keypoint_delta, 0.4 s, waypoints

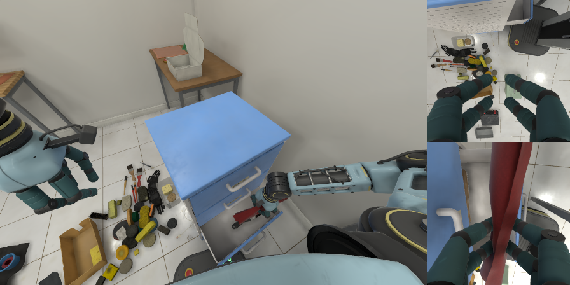R 207 656 202, -1 100 2, 53 2 -85, 6, tips 19 -5 131, 19 18 130, -19 13 129, -19 -11 128. L -260 267 117, 0 100 0, 43 0 -90, 16, tips 19 16 131, 19 -16 131, -19 -16 131, -19 16 131. Base. Head -15 49. Camera 1348, 0 75 66, 100 0 0

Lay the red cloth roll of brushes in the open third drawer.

R440656470496498507490500517t500518490i500478491m500484493r500513494 L499500500503500496499500504t500500500i500500500m500500500r500500500 B500500500
